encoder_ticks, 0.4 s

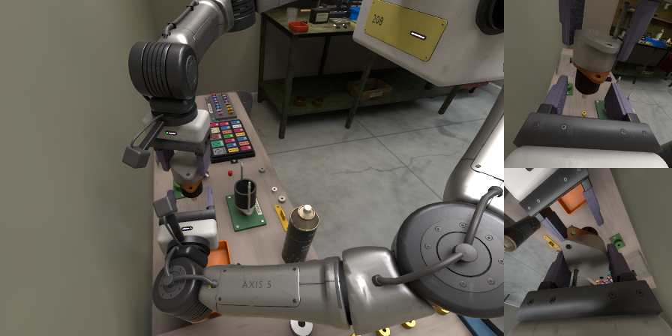R joints 79 -4 -90 62 80 -86 2, 561 108 278, 0 0 -100, 91 -42 0, 59. L joints 52 32 -76 56 -16 74 -114, 566 142 213, -12 -99 0, -99 12 0, 62. Torso joints 523. Base. Camera 542 468 591, -21 -69 -69, -96 27 3
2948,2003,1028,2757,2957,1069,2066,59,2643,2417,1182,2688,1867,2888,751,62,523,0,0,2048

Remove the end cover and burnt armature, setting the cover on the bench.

2949,2003,1029,2757,2958,1069,2066,50,2636,2393,1187,2718,1856,2837,754,56,523,0,0,2048
